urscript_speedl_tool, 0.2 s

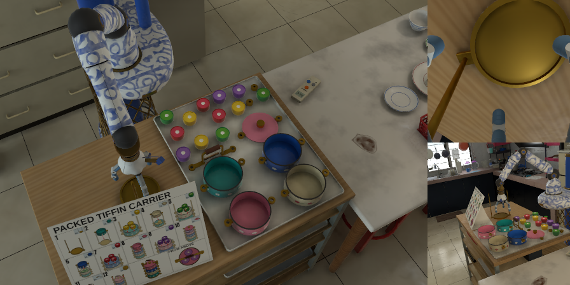R -267 1349 743, -1 100 0, -51 0 -86, 123, tips 0 -70 146, 60 35 147, -61 35 147. Base. Camera 1419, -1 84 55, 100 1 0

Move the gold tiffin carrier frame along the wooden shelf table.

speedl(in_tool([0.041, 0.055, 0.017, -0.02, 0.02, -0.50]), a=5)
rq_move(33)
set_thumb([0.000, 0.000, 0.000])
set_index([0.000, 0.000, 0.000])
set_middle([0.000, 0.000, 0.000])
set_base([0.000, 0.000, 0.00])
